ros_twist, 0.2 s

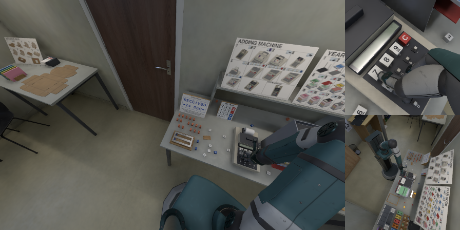R 472 -2 52, 4 56 -83, 35 -78 -51, 0, tips 54 49 116, 21 47 121, 6 38 105. Base. Camera -2 218 851, 46 36 -81, 62 -79 0

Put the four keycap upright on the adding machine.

twist: {linear: {x: -0.001, y: 0.002, z: -0.003}, angular: {x: 0.00, y: 0.00, z: 0.00}}
gripper: {position: 0.000}
thumb: {thumb_x: 0.000, thumb_y: 0.000, thumb_z: 0.000}
index: {index_x: 0.000, index_y: 0.000, index_z: 0.000}
middle: {middle_x: 0.000, middle_y: 0.000, middle_z: 0.000}
cmd_vel: {linear: {x: 0.000, y: 0.000}, angular: {z: 0.00}}
